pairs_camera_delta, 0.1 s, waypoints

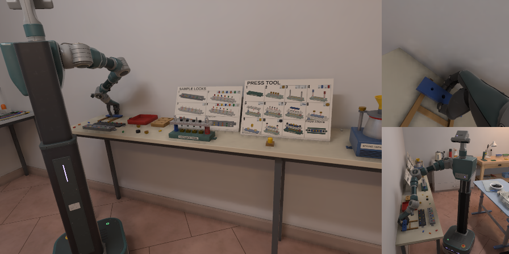R -605 -97 1824, 8 94 32, 42 -32 85, 32, tips 15 23 124, 23 70 125, 6 70 125, -10 42 57, -22 42 52. Base. Camera 457, -8 -95 -31

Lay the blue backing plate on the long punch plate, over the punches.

position x=+0 y=-9 z=-3 rotation rx=+0.1 ry=+0.0 rz=-0.1 grip=-14 thumb thumb_x=+3 thumb_y=+32 thumb_z=-12 index index_x=-2 index_y=-18 index_z=-5 middle middle_x=-1 middle_y=-16 middle_z=-6 ring ring_x=-1 ring_y=+1 ring_z=-1 little little_x=+1 little_y=-1 little_z=+1 | base forward=+0 left=+0 turn_left=+0.0
